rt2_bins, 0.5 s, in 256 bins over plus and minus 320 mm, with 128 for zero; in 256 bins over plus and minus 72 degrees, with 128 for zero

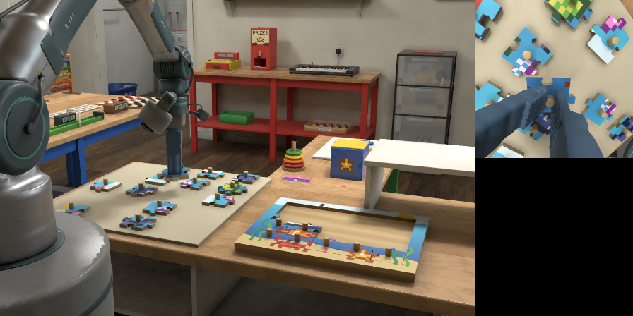R 612 125 68, -13 -8 -99, -84 -51 15, 10. Base. Camera -434 -660 461, 83 49 -27, 50 -86 0

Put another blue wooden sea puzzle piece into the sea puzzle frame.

0 118 74 128 127 128 56 255 128 128 128
